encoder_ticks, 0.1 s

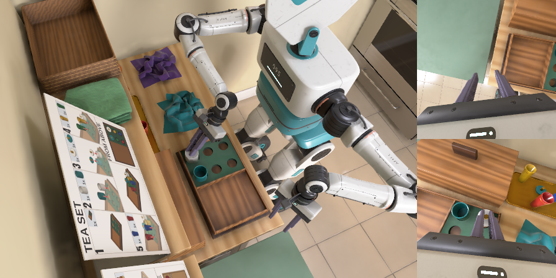R joints 96 12 -108 112 -127 76 -80, 473 27 95, 56 10 -82, 18 -98 0, 13. L joints 94 103 -84 139 -96 88 -125, 314 412 159, 24 9 -97, 34 -94 0, 50. Torso joints 287. Base. Camera 674 583 1230, -22 -44 -87, -92 40 3
3137,2179,824,3323,602,2908,1134,13,3119,3222,1087,3625,960,3053,628,50,287,0,0,2048

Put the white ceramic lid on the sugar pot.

3132,2178,820,3322,595,2906,1137,8,3119,3222,1087,3625,959,3054,629,50,287,0,0,2048
